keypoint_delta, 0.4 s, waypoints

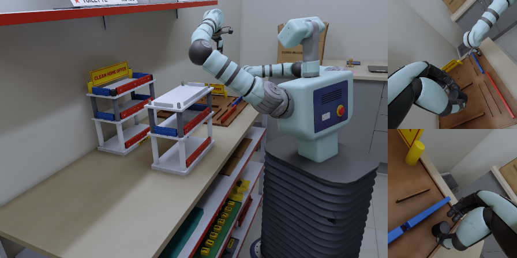R 307 583 1809, 0 100 0, 18 0 98, 33, tips 12 17 104, 18 62 105, 3 62 105. L 114 256 1460, 0 100 0, -19 0 -98, 15, tips 13 -26 104, 18 -54 105, 3 -54 105. Base. Camera 1507, -2 40 91, 100 5 0

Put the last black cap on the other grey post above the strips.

R500516500499500495500500504t500500500i500500500m500500500 L500500500503500515497500486t500490497i500506498m500505498 B500500500
